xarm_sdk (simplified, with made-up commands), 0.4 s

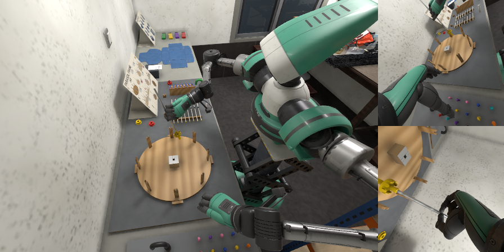R 530 -118 255, 81 -41 -43, 44 90 -2, 0, tips 18 37 105, 19 54 108, 6 45 63, -10 43 56, -22 42 50. L 379 349 229, 0 1 -100, -57 82 1, 96, tips 15 12 123, 21 -106 124, 4 -106 125, -12 -107 122, -28 -104 102. Base. Camera 494 516 826, -8 -68 -73, -99 14 -2
right.set_servo_cartesian([530.4, -117.5, 254.8, -176.7, 64.4, 156.8])
right.set_gripper_position(0)
right.move_thumb(17.6, 37.3, 105.4)
right.move_index(19.4, 53.6, 108.1)
right.move_middle(6.2, 44.6, 63.1)
right.move_ring(-10.0, 43.4, 55.6)
right.move_little(-21.8, 42.0, 50.4)
left.set_servo_cartesian([378.9, 348.8, 228.8, 179.7, 0.2, -145.3])
left.set_gripper_position(850)
left.move_thumb(15.1, 12.0, 123.1)
left.move_index(21.1, -105.7, 124.2)
left.move_middle(4.0, -106.2, 125.3)
left.move_ring(-12.5, -106.9, 121.6)
left.move_little(-28.1, -104.4, 102.2)
base.move(0.0, 0.0, 0.0)

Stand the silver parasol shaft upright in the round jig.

right.set_servo_cartesian([524.6, -5.5, 264.0, -179.4, 85.1, 174.5])
right.move_thumb(19.7, 53.0, 95.7)
right.move_index(22.5, 37.1, 95.7)
right.move_middle(6.2, 44.7, 63.0)
right.move_ring(-10.3, 42.8, 55.9)
right.move_little(-21.4, 42.0, 50.4)
left.set_servo_cartesian([378.9, 348.8, 228.7, 179.7, 0.2, -145.3])
